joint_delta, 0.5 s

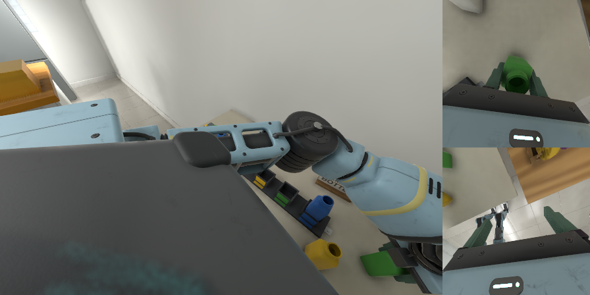R joints 123 80 -86 129 -80 100 -130, 352 -363 251, 0 -1 -100, 0 -100 1, 110. L joints 108 -10 -105 60 86 -66 -142, 538 -128 74, 17 -11 -98, -57 -82 -1, 48. Torso joints 446. Base. Head 58 47. Camera 133 68 560, 36 59 -73, 85 -52 0

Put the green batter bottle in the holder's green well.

L531512526524512468503495 B500500500
